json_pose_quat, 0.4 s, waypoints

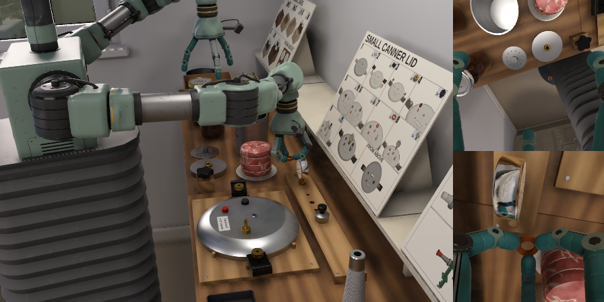R 617 -48 63, 4 -1 -100, -86 52 -3, 21, tips 0 -20 133, 15 9 133, -17 9 133. L 459 163 298, 0 0 -100, 0 -100 0, 142, tips 0 82 147, 71 -41 147, -71 -41 147. Base. Camera 129 -1177 673, 24 87 -43, 96 -29 -5
{"right": {"position": [0.617, -0.048, 0.063], "rotation": [0.014, -0.491, 0.871, -0.012], "gripper": 0.021, "thumb": [0.000, -0.020, 0.133], "index": [0.015, 0.009, 0.133], "middle": [-0.017, 0.009, 0.133]}, "left": {"position": [0.459, 0.163, 0.298], "rotation": [0.000, 1.000, 0.000, -0.001], "gripper": 0.142, "thumb": [0.000, 0.082, 0.147], "index": [0.071, -0.041, 0.147], "middle": [-0.071, -0.041, 0.147]}, "base": [0.000, 0.000, 0.000]}

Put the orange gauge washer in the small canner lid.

{"right": {"position": [0.541, -0.104, 0.118], "rotation": [0.010, -0.390, 0.921, -0.009], "gripper": 0.007, "thumb": [0.000, -0.017, 0.131], "index": [0.010, 0.006, 0.130], "middle": [-0.011, 0.006, 0.129]}, "left": {"rotation": [0.000, 1.000, 0.000, 0.000]}}
